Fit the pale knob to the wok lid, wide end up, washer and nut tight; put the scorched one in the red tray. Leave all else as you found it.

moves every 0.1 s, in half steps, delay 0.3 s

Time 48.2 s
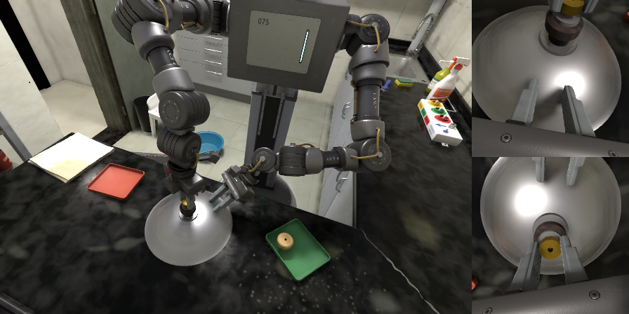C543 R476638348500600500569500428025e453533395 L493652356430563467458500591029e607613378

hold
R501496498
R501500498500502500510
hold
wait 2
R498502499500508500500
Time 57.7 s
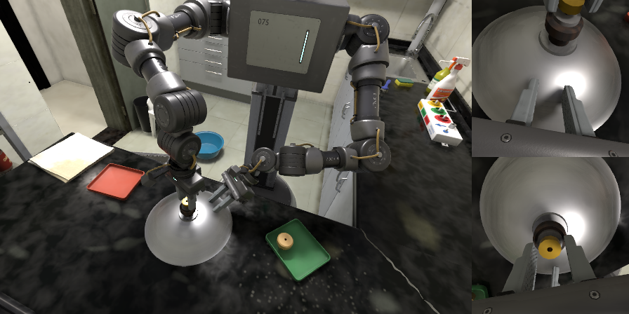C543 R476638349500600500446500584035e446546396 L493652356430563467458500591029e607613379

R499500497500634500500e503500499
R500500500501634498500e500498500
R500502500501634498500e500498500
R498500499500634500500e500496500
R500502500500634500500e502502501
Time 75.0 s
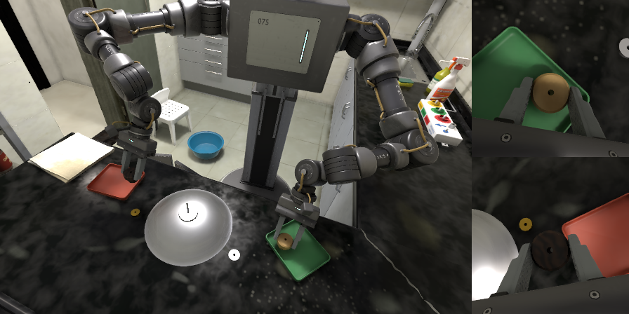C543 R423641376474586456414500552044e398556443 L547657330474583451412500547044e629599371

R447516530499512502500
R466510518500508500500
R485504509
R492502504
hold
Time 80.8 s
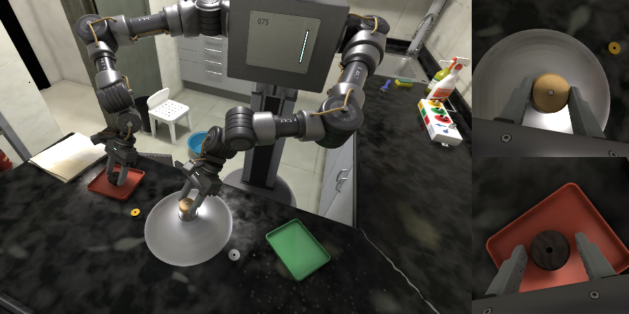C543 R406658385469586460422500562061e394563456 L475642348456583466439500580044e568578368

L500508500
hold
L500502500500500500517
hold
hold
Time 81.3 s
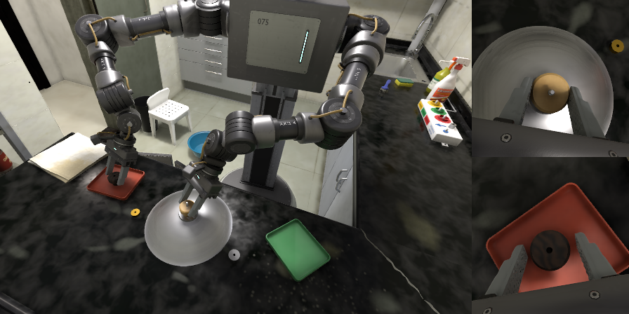C543 R406658385469586460422500562061e394563456 L475644348456583466439500580044e568579369

hold
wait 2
R500492500 L503490499
R500484500 L503480499500498500500
R501470498 L505466496500494500500
R505460496502498501500 L509456494501492498500
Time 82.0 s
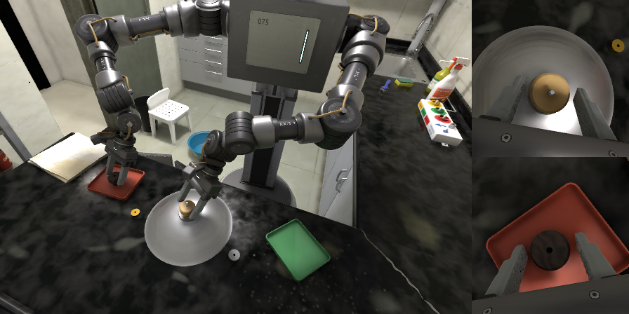C543 R406658385469586460422500562061e394563456 L475644348456583466439500580061e568579369

R510454488503492502500 L524454482501490498500
R517458478505486503500 L541462470501488498477
R526470467508478503500 L564488454501486498500
R536482457511470502500 L574510446504488498500
R539492449511466502500 L580534440504488498500
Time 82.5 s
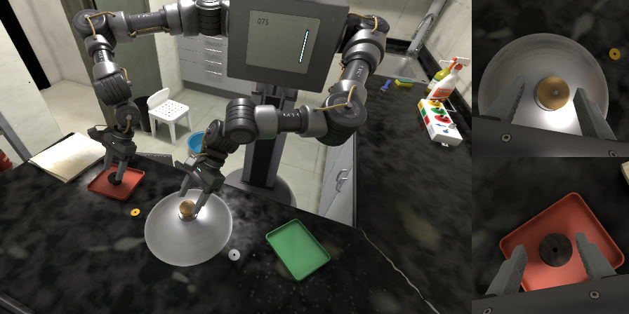C543 R407649383470586460419499558061e394559455 L479635345459584464434500575061e570574366

R542498447512464503500 L579548442502488497500
R542500447512464503500 L577560445501486498500
R544498445512462503500e527488441 L572566449501486498500
R542498447512462503500 L564560454501488498500
R542498447512462503500 L554552461501490498500
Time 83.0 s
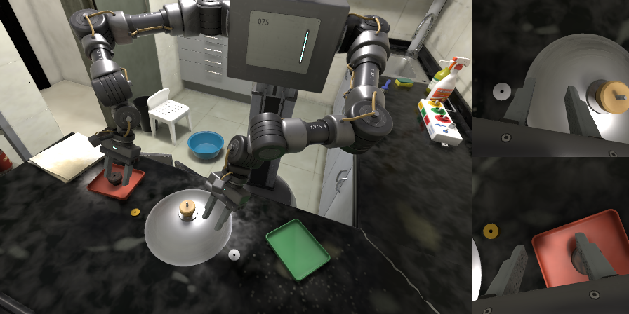C543 R417647371479590461406492533061e398558443 L497643331464585461426500568038e584578362

R543498449512462503500 L540536472
R543498449512464503500 L525524483500496500500
R537498455511468502500 L513512492
R531498460508472503500
R520500473506480502500 L501500498
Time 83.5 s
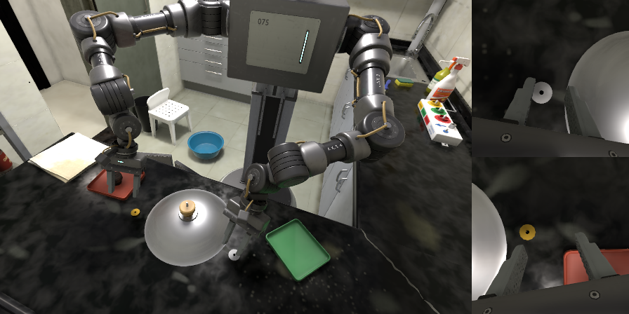C543 R426646360487593465401488504061e404556432 L509654323468586460422500562038e592583362

R514500483503488502500
R507500493502494501500
R505498496
hold
hold
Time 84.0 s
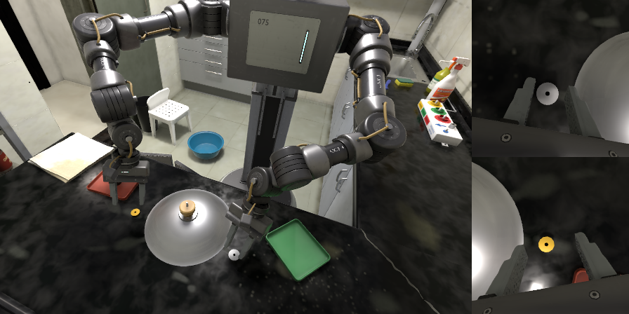C543 R432646352492595468402486485061e411555423 L510655322468586459421500562038e593584362

hold
R499502502501496498500 L499504502
R499502502503492499500 L499510502
R501504503506484502500 L500520500
R502506501508476503500 L500526500
R503508502509468504500 L500528500
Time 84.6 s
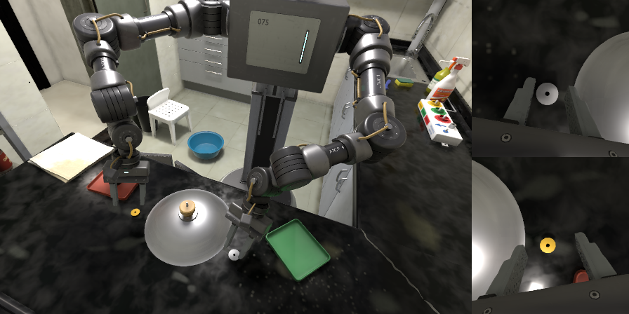C543 R432646352493595469402487482061e411555423 L510655322468586459421500562038e593584362

R502510501512464503500 L500526500
R502510504512462503500 L500520500
R502510504512462503500 L500514500
R502508504512466503500
R501506503511470502500 L500500500500498500483
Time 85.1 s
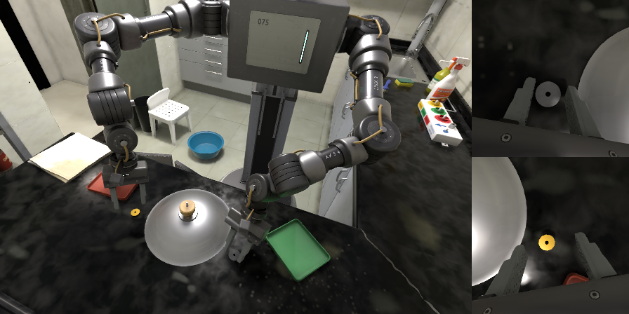C543 R433648353498597476411487457061e413554420 L510662322468586460421500562038e592587363

R502504501508478503500
R499504502503486502500 L503500499500500500500
R500502500502494501500 L500500500
hold
L500500500
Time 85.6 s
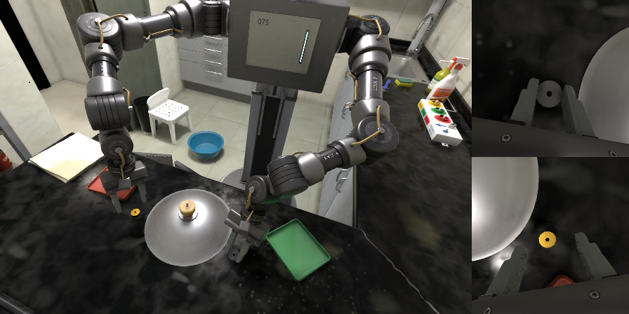C543 R433650353500599483423489437061e416553417 L510662322468586459421500561029e592587364

hold
hold
R502500501500496500480 L500494500
R502502501503492499500 L500486500500502500500
R501506503504488501500 L496470502500504500500
R499510502506482502500 L490458508500508500500
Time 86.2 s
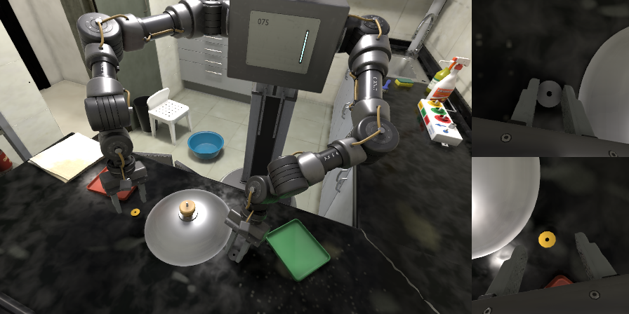C543 R433650353500599483424489436061e416553417 L510662322468586460421500562028e592587363

R501514503508476503500 L477446516500510500500
R501514503509474504500 L464440526500510500500
R501514503511472502500 L447434537500510500500
R498514503511472502500 L439434546501512498500
R501514503509470501500 L431432550500512500500
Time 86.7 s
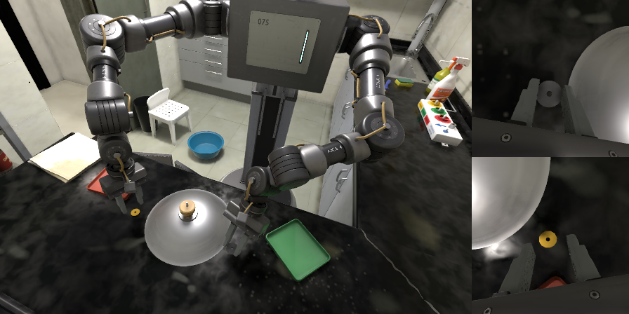C543 R433652354501599488434492426041e418554415 L507653324466586461425500566028e592584362

R499516504508470503500 L430434552500512500500
R501514503508474503500 L431444550500510500500
R499512502508478503500 L433454547500510500500
R500508500506484502500 L437472545500510500500
R501506503503490502500 L444488542500512500500
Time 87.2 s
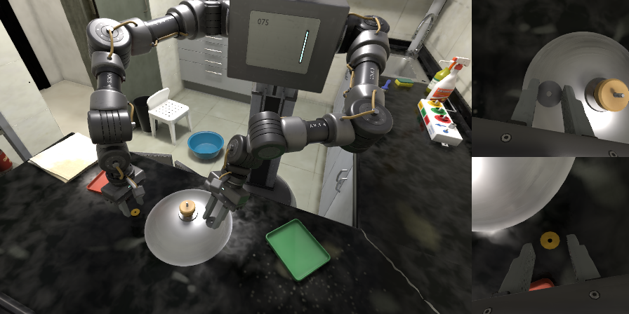C543 R433656354501600497455498411041e425555409 L490636336462586465432500573028e578574363

L452500536500510500500
R502500501500498500500 L461506530500508500500
L472508520500506500500
L482508512
L491506506
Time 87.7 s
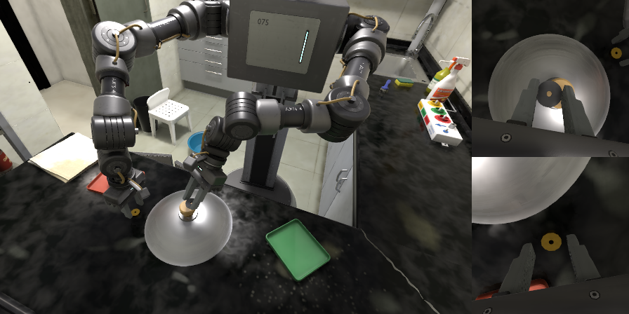C543 R433658355500600500463500407041e427555407 L477633345460586468438500578028e568571366

L498502503500502500500
hold
hold
hold
R500500500
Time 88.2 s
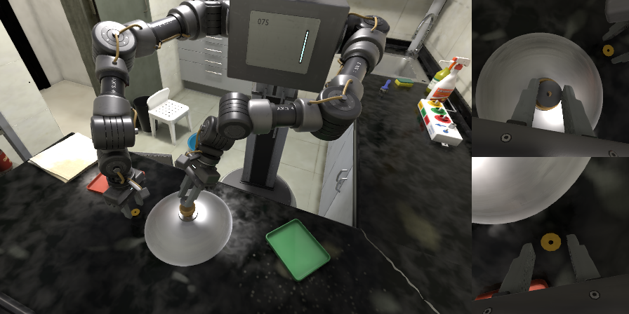C543 R433658355500600500463500407041e427555407 L474634347459586469440500580028e564572368

R500504500 L502504501
R500508500 L504506501
R500510500 L504510501
R500510500 L503510499
R500510500 L500510500
R499510502 L500510500
R499510502 L499510502
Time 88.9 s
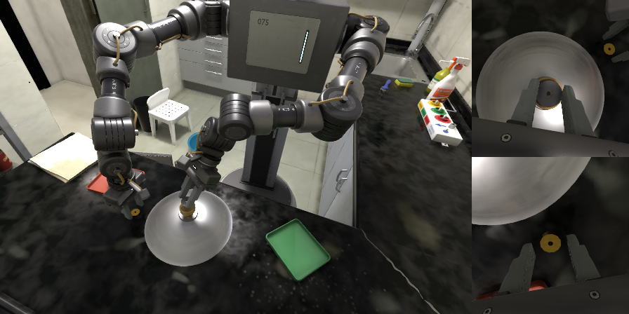C543 R433659354500600500463500407041e428557407 L475636347459586469440500580028e565573368

R500510500 L499512502
R500508500 L500512500
R500508500 L502510501
R500506500 L502506501
hold
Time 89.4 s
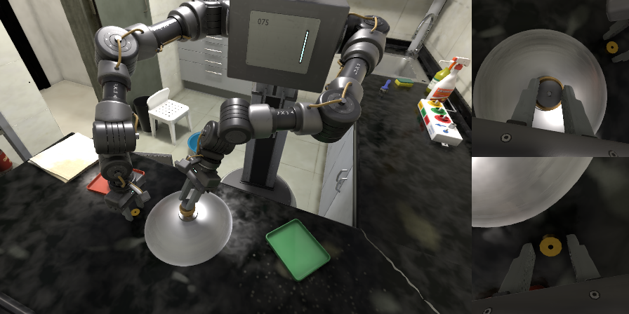C543 R433662354500600500463500407041e428559407 L475639347459586469440500580028e565574369

hold
hold
R500500500500500500474 L500500500500500500510
hold
hold
hold
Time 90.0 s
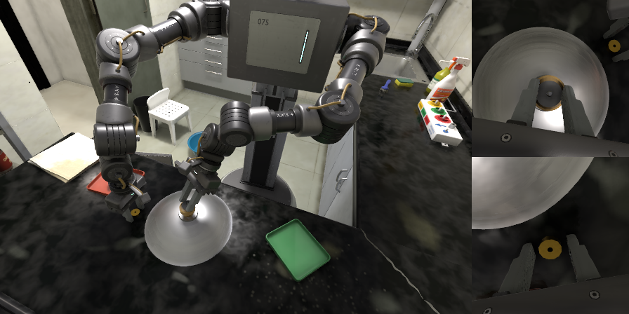C543 R433663354500600500463500407041e429559406 L475640348459586469440500580028e565575369

hold
hold
L500498500
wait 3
R502494501500496500500 L500494500499500502500
R502486501500490500500 L502486501498502503500
R503474499500482500500 L508478503496506509500
R507464500500474500500 L517476507495508511500
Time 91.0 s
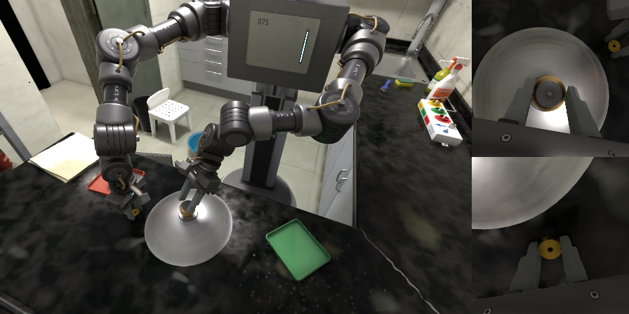C543 R433663354500600500463500407025e429559406 L475640348459586469440500580038e565575369

R518452498500466500500 L535480516493510514500
R534446496500460500500 L548488522490512515491
R550440493500458500500 L559506527489512517500
R563440491502458501500e523444484 L561522528490512519500
R572442490502458501500e532446480 L553540525491512518500
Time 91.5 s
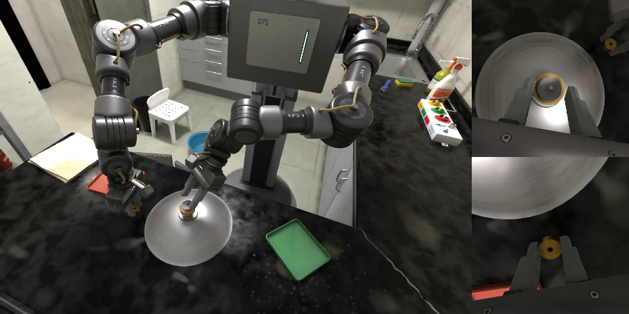C543 R435655354500600500483500402025e428551406 L479635349450581468445499583038e578577363

R574444489500458500500e537446481 L542552520491514518500
R576444490500458500500e539454480 L526558515492512516500
R573446491500458500500e541456481 L517558511493510514500
R573454491501458498500 L508546506493506510500
R568468492501458498500 L506538502496504507500
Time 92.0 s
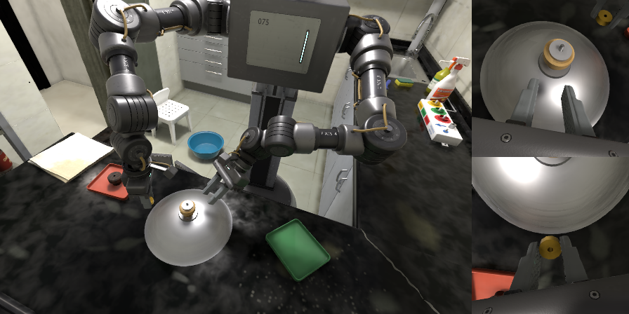C543 R451641352500600500518500402025e435538402 L491643355436570467454499589029e600589363

R563484491500458500500 L502524501
R557498490500460500500 L500516500
R550506493500464500500 L500508500
R542508494500468500500 L500506500
R531508497500476500500 L500508500
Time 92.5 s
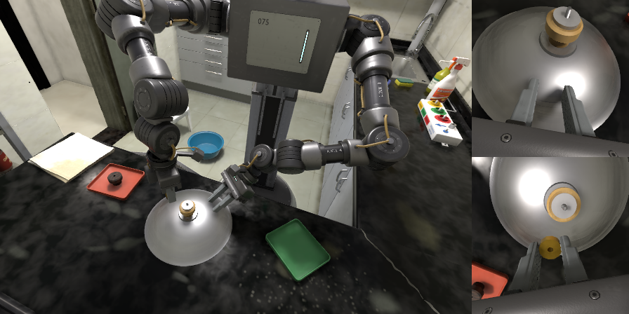C543 R467633350500600500552500414025e445532398 L493652356431564467457500591029e604596366

R519508496500484500500
R508506498
R501504498
hold
hold
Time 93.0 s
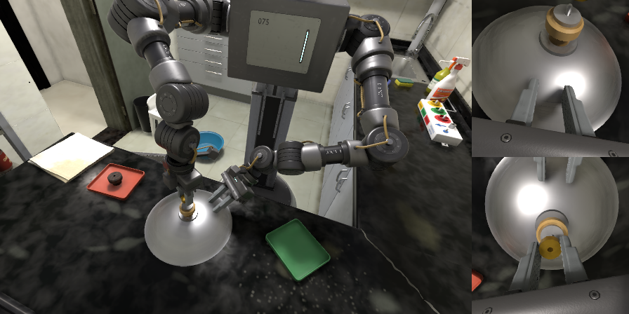C543 R475634349500600500568500427025e450533396 L493652356430563467457500590029e605596366

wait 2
R500502500
R500504500
R501506498
R499508497
R498510499
R498512499
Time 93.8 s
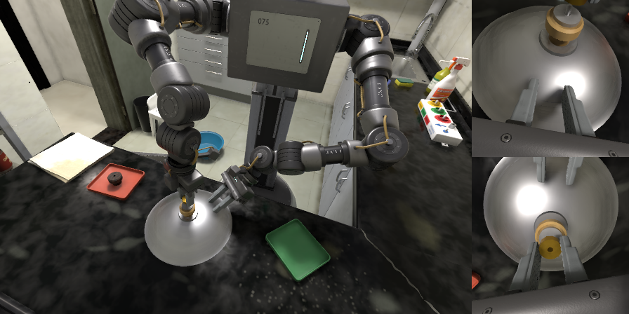C543 R476635349500600500569500427025e451533396 L493652356430563467457500590029e605596366

R500512500
hold
hold
R500500500 L500500500500500500500
hold
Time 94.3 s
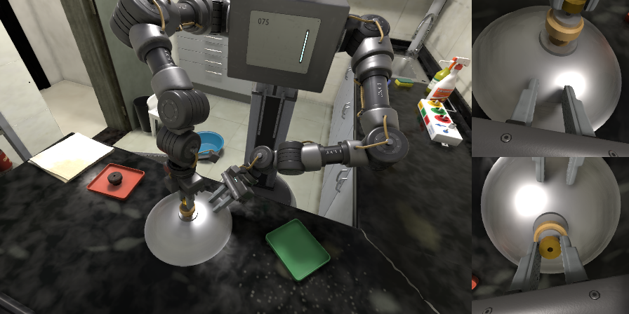C543 R476638348500600500569500427025e451535395 L493652356430563467457500590029e605596366

hold
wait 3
R500502500500550500500
R500502500500600500500 L500502500
R500502500500630500500
R500502500500634500500 L500504500
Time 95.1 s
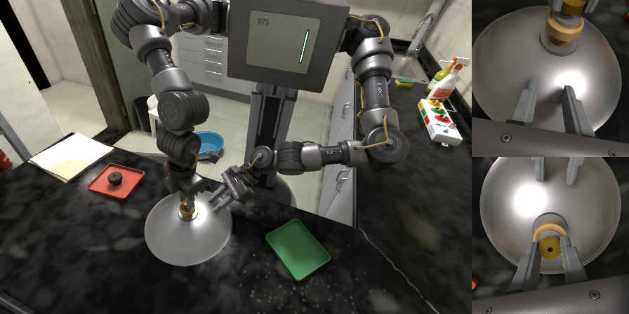C543 R476638348500600500567500426025e451536395 L493652356430563467457500591029e605596366

R500502500500634500500
R500502500500636500500 L500506500
R501502498500634500500
R501502498500634500500e494522501
R501502498500634500500e496508499
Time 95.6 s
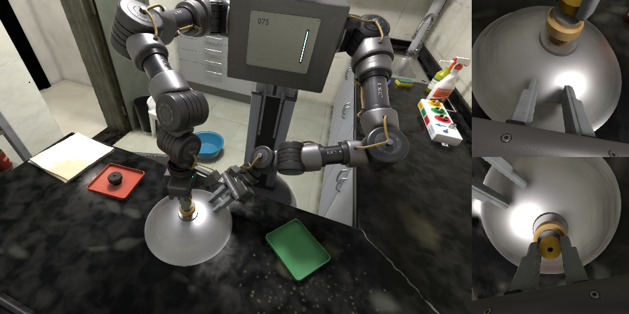C543 R476638348500600500468500405025e447543396 L493652356430563467457500590029e605596366

R501502498500634500500e496500499
R501502498500634500500e496504499
R501502498500636500500e496504499
R498502499500636500500e497498501
R498502499500634500500e497500501
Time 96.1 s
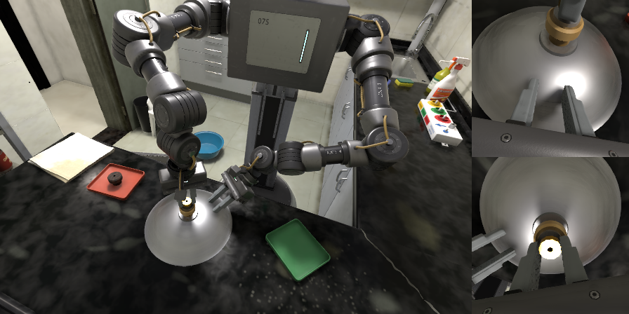C543 R476638348500600500403500476025e446546396 L493652356430563467457500590029e605596366

R498502499500632500500e499500502
R498502499500634500500e500496500
R498502499500634500500
R498502499500634500500e498504499
R498502499500634500500e503498499 Le499506497
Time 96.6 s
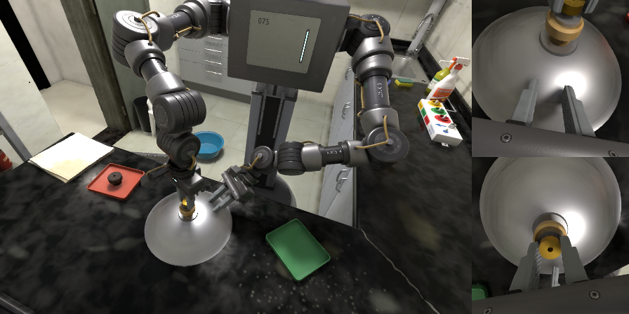C543 R476638348501600500436500577025e446546396 L493652356430563467458500591029e605596366

R498502499502634501500e504498498
R500502500502634501500e501504498
R500502500500634500500e497498501
R500502500500636500500e498500499
R500502500500634500500e503498499
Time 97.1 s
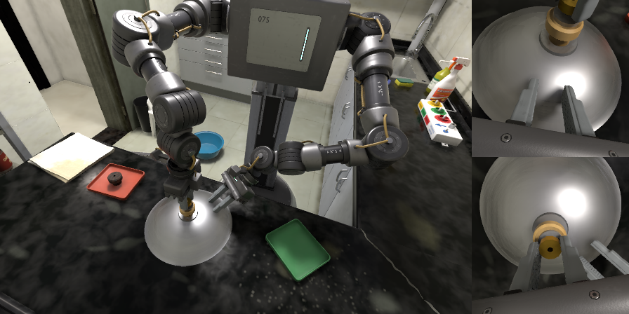C543 R476638348500600500542500591025e446546396 L493652356430563467457500590029e605596367

R500502500500634500500
R500502500500626500500e497516501
R500502500500586500500
hold
hold
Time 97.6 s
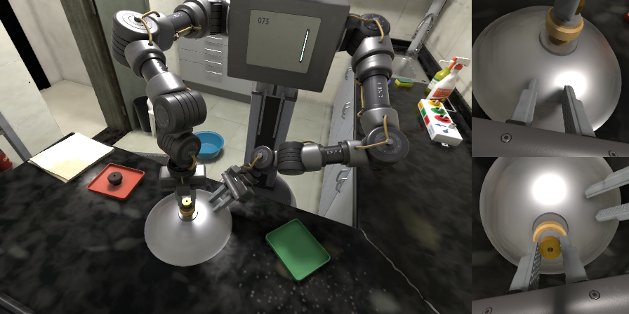C543 R476638348500600500600500491025e446548396 L493652356430563467458500591029e605596366

hold
R500502500500500500510
hold
hold
hold
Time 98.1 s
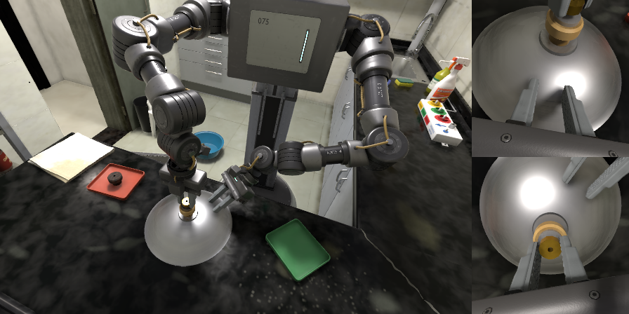C543 R476638348500600500594500465031e445549396 L493652356430563467458500591029e605596366

R500500500500492500500
R500500500500450500500
R498500499500404500500
R498500499500374500500e511470498
R498500499500366500500
R501500498500366500500
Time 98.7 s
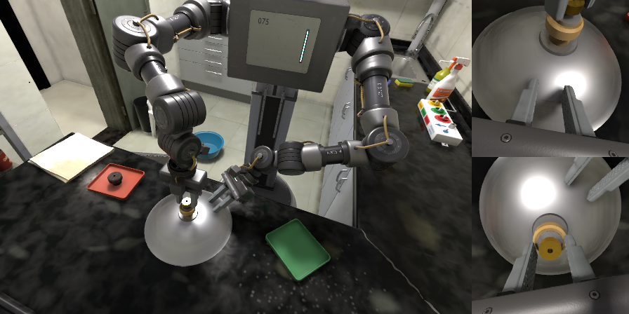C543 R476638349500600500599500484035e445547396 L493652356430563467458500591029e605596366

R500500500500366500500e514466497
R500500500502366501500
R498498499500366500500
R500500500500366500500e506488499
R498502499500368500500e500498500
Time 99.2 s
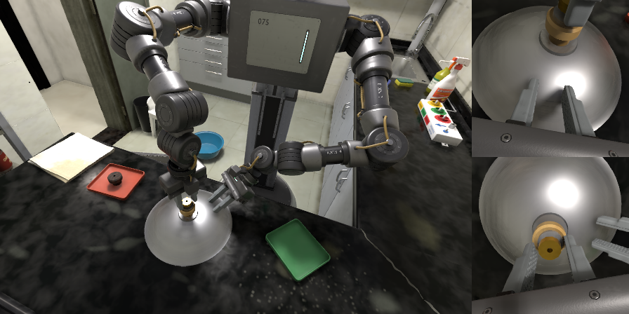C543 R476638348500600500558500581035e449539396 L493652356430563467458500591029e605596366

R498500499500368500500e497504501
R498500499500366500500e497504501
R500500500500364500500e500500500
R500502500500366500500e500500500
R500500500500366500500e500500500
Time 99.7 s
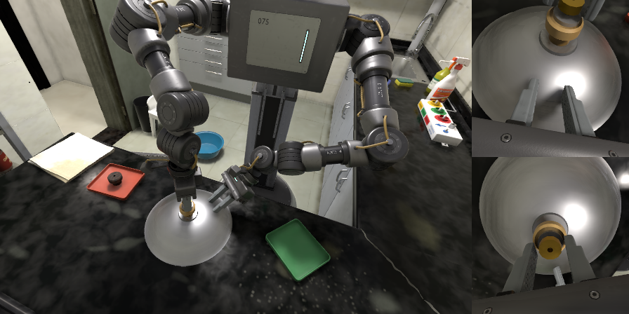C543 R476638348500600500453500588035e449538395 L493652356430563467458500591029e605596366

R498500499500366500500e500500500
R498500499500366500500e503496499
R498500499500366500500e500500500
R500500500500366500500e500500500
R501500498500364500500e500500500
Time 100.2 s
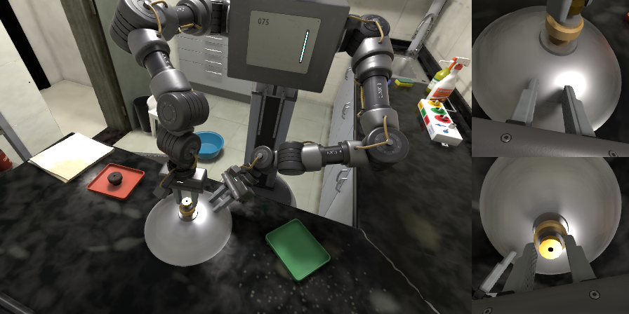C543 R476638348500600500400500495035e450538395 L493652356430563467458500591029e605596366

R500500500500366500500e500498500
R500500500500366500500e500500500
R498500499500366500500e500500500
R498500499500366500500e503496499
R498500499500366500500
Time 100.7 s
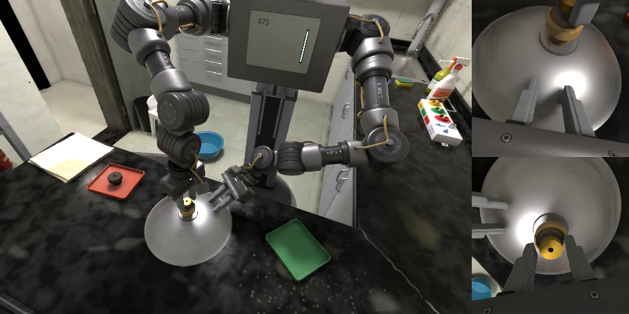C543 R476638349500600500461500408035e450537395 L493652356430563467458500591029e605596366

R500500500500374500480
R500500500502416501500
hold
R500500500501492498500
R500500500501508498500
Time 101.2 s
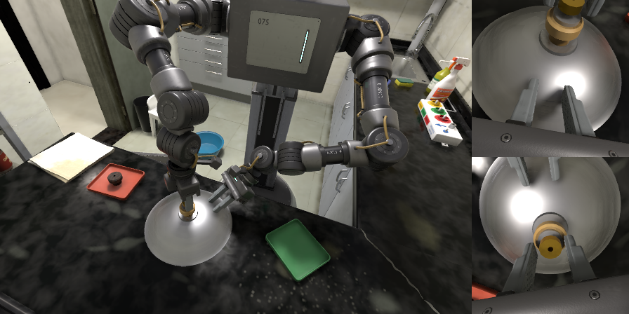C543 R476638348500600499556500417035e451535395 L493652356430563467458500591029e605596366

R500500500500550500500
R500502500500598500500
R500502500500626500500
R500500500500632500500
R500500500500632500500
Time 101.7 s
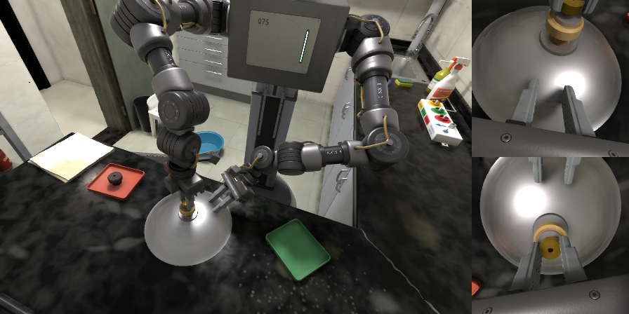C543 R476638348500600500553500415024e450536395 L493652356430563467458500591029e605596366

R500500500500634500500
R500502500500634500500
R500502500500636500500
R500500500500636500500e494514501
R500500500500634500500
